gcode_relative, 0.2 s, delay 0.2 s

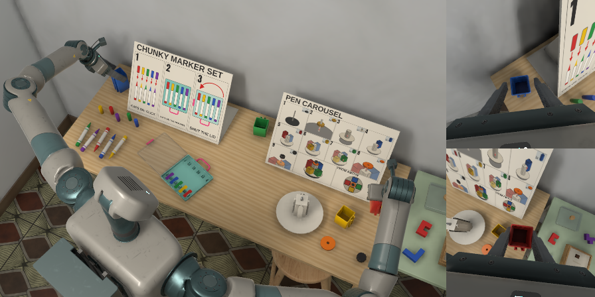R 726 -408 202, 34 21 -92, 53 -85 0, 51. L 605 742 92, 48 -10 -87, -20 -98 1, 73. Base. Camera -186 -591 1775, 39 38 -84, 65 -76 -4

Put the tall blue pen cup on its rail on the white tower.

T1 G91 G1 X0.0 Y0.0 Z0.0 A0.0 B0.0 C0.0 S41.3
T2 G91 G1 X1.7 Y-0.8 Z-4.6 A0.1 B-0.1 C0.1 S73.4
